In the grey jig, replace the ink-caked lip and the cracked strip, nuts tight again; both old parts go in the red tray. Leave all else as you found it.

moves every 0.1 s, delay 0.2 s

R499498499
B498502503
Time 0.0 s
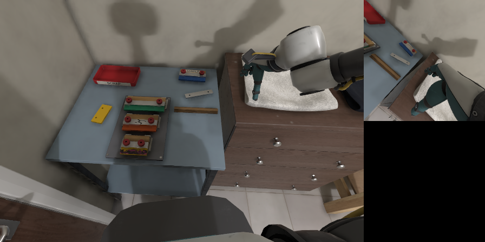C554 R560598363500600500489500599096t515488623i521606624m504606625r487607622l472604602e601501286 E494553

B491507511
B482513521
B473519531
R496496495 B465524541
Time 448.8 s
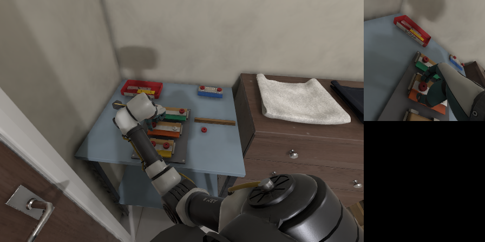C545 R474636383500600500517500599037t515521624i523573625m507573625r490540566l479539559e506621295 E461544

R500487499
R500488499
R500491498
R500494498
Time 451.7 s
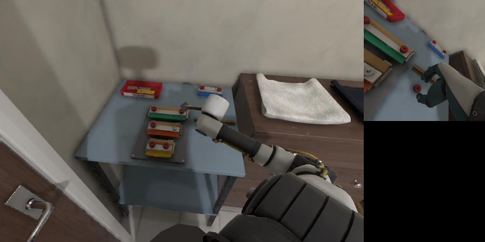C545 R531638385500600500511500599037t515521624i523573625m507573625r490540566l479539559e586601304 E461544

hold
hold
R498498500
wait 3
R499502499
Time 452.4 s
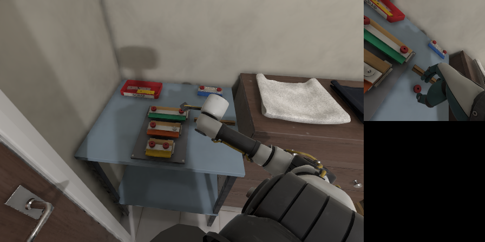C545 R530638385500600500511500599037t515521624i523573625m507573625r490540566l479539559e585602304 E461544

R499506499
R499510500
R499513500
R499512500
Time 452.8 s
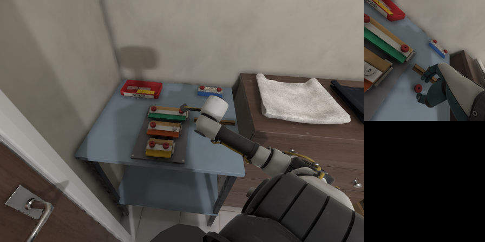C545 R530640385500600500511500599037t515521624i523573625m507573625r490540566l479539559e584603303 E461544

R499509499t500505500i500495500m500494500
R499505499t500511500i500489500m500488500
R500503499t500511500i500489500
R500501500t500504499i500498499m500498499
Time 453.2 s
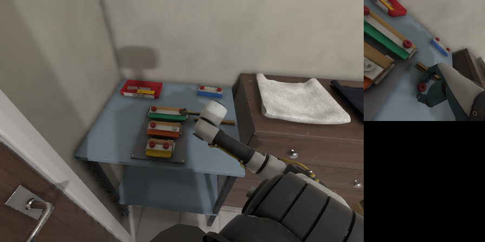C545 R530645385500600500511500599031t515524624i523570625m507569625r490540566l479539559e581608300 E461544

Rt501510497i500498499m499496498r500500498l500501498
Rt501518494i499495498m499493496r500500497l501500497
Ri499493498m499492497r500500497l501501497
R499499499t501517495i499491497m500490496r500500497l501501497
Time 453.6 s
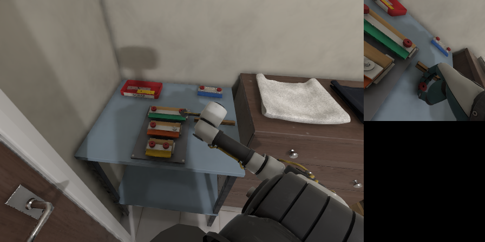C545 R530646386500600500511500599020t516530624i524564625m506565625r490540564l478539558e581608300 E461544

Rr500500497
Rt500516495i499492498r500500497l500500498
R499497499r500500497l500500498
R499494499
